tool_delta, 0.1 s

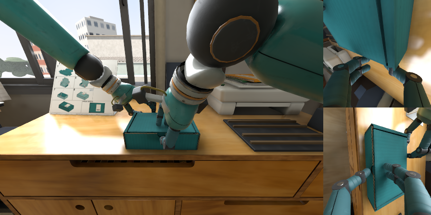R 5 168 244, -24 84 49, -1 -51 86, 32, tips 0 -24 145, 12 22 146, -12 28 147. L -52 187 392, 65 72 25, -76 60 25, 30, tips 0 24 145, 12 -23 147, -12 -23 146. Base. Head 0 23. Camera 229, 0 39 92, 100 0 0

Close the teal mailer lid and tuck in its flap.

R499495505501500500497t500500500i500501500m500492499 L500500500500500500499t500500500i500500500m500500500 E500499
